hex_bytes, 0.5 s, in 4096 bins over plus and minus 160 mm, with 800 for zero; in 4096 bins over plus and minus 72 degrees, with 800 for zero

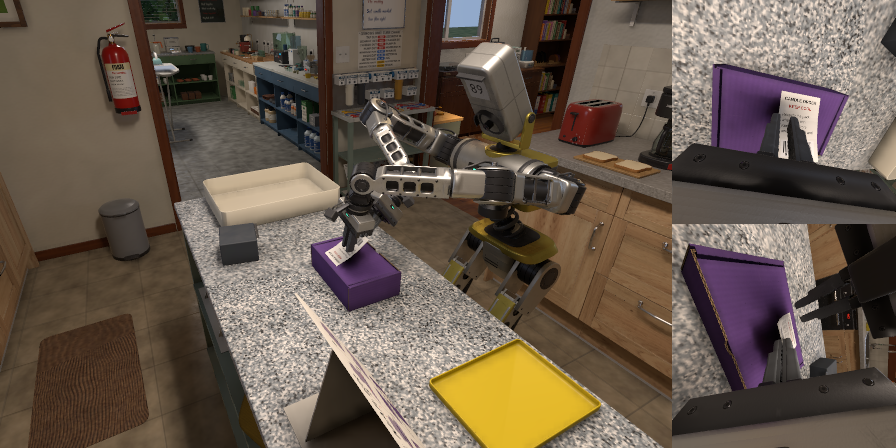R 70 556 989, -63 61 -47, -55 -79 -28, 0. L 26 553 925, -17 97 19, -44 -24 87, 12. Base. Camera 1529, 0 47 88, 100 1 0

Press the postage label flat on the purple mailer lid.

7F36A3864800800800FFF820A239C5800800800E3D800800800
